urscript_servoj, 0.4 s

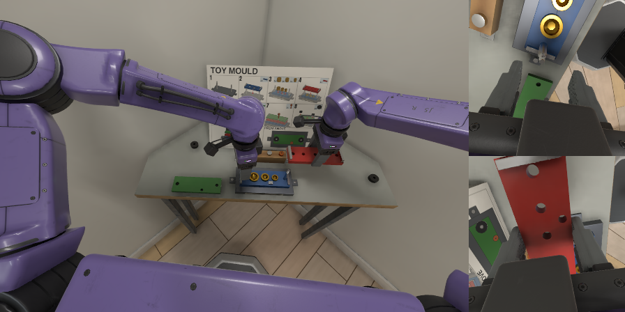R joints 124 47 51 108 83 85 -67, 485 -216 932, 1 -1 -100, -100 -6 -1, 58. L joints 125 16 58 109 -40 -73 21, 411 12 938, 0 -1 -100, -97 -26 0, 59. Torso joints 719. Base. Camera 121 7 1423, 56 6 -83, 11 -99 0
servoj([2.1607, 0.8254, 0.8887, 1.8923, 1.4426, 1.4851, -1.1766]) # right
rq_move(98) # right
servoj([2.1872, 0.2798, 1.0161, 1.8989, -0.7057, -1.2820, 0.3743]) # left
rq_move(94) # left
set_torso([0.719])
set_base([0.000, 0.000, 0.0000])

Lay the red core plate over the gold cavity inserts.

servoj([2.1261, 0.6294, 1.0287, 1.9607, 1.5014, 1.4741, -0.9082]) # right
rq_move(126) # right
servoj([2.2004, 0.6489, 0.8567, 2.1744, -0.9389, -1.2606, 0.1642]) # left
rq_move(67) # left
set_torso([0.718])
